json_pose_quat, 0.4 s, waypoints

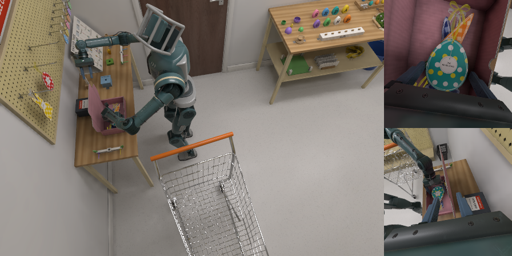R 586 -103 1111, 1 76 -64, 100 -1 1, 40. L 485 87 829, -2 -33 -94, -100 2 1, 107. Base. Camera 39 1155 2412, -5 -49 -87, -98 18 -4
{"right": {"position": [0.586, -0.103, 1.111], "rotation": [0.294, -0.643, -0.639, -0.303], "gripper": 0.040}, "left": {"position": [0.485, 0.087, 0.829], "rotation": [0.125, 0.689, -0.704, 0.115], "gripper": 0.107}, "base": [0.000, 0.000, 0.000]}

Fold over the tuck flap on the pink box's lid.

{"right": {"position": [0.587, -0.076, 1.089], "rotation": [0.297, -0.642, -0.641, -0.298]}, "left": {"position": [0.481, 0.089, 0.851], "rotation": [0.132, 0.688, -0.703, 0.123], "gripper": 0.067}}
